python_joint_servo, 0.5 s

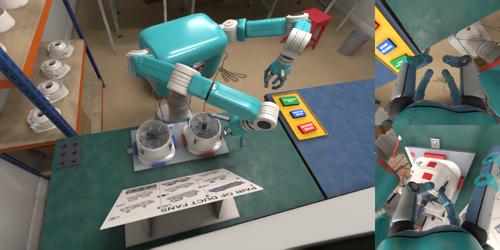R joints 123 22 -118 44 -35 110 -79, 511 -116 119, -43 -19 -88, 41 -91 -1, 14, tips 0 -17 123, 96 0 109, 0 10 119, -96 0 109. L joints 109 62 -68 99 -67 103 -28, 451 196 180, 0 -1 -100, -6 -100 1, 31, tips 0 22 123, 22 0 123, 0 -22 123, -22 0 123. Torso joints 265. Base. Camera 724 -495 764, -41 35 -84, 56 83 6
right.servo_j([2.142, 0.380, -2.060, 0.761, -0.607, 1.917, -1.380])
right.gripper.move(0.014)
right.move_thumb(0.000, -0.017, 0.123)
right.move_index(0.096, 0.000, 0.109)
right.move_middle(0.000, 0.010, 0.119)
right.move_ring(-0.096, 0.000, 0.109)
left.servo_j([1.900, 1.075, -1.180, 1.731, -1.170, 1.790, -0.494])
left.gripper.move(0.031)
left.move_thumb(0.000, 0.022, 0.123)
left.move_index(0.022, 0.000, 0.123)
left.move_middle(0.000, -0.022, 0.123)
left.move_ring(-0.022, 0.000, 0.123)
torso.move(0.265)
base.move(0.000, 0.000, 0.000)

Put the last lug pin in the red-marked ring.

right.servo_j([2.127, 0.378, -2.063, 0.764, -0.609, 1.909, -1.382])
right.gripper.move(0.043)
right.move_middle(0.000, 0.040, 0.130)
right.move_ring(-0.096, 0.000, 0.108)
left.servo_j([1.902, 1.071, -1.181, 1.724, -1.171, 1.793, -0.497])
left.move_thumb(0.000, 0.023, 0.122)
left.move_index(0.023, 0.000, 0.123)
